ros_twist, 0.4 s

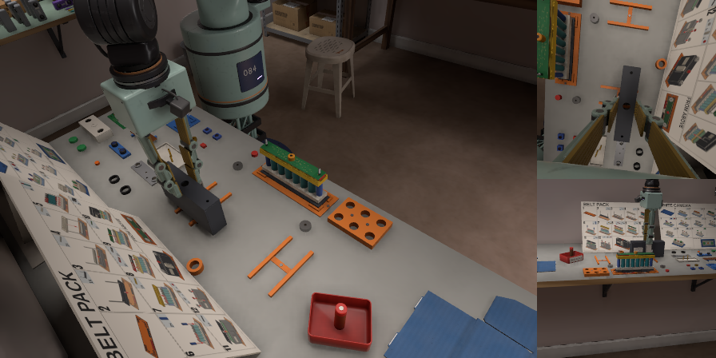R 527 -554 107, 0 0 -100, 1 -100 0, 39. Base. Camera 1051 -761 606, -54 46 -71, 71 70 -9

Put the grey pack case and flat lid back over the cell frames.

twist: {linear: {x: 0.000, y: 0.000, z: 0.006}, angular: {x: 0.00, y: 0.00, z: 0.00}}
gripper: {position: 0.034}
cmd_vel: {linear: {x: 0.000, y: 0.000}, angular: {z: 0.000}}
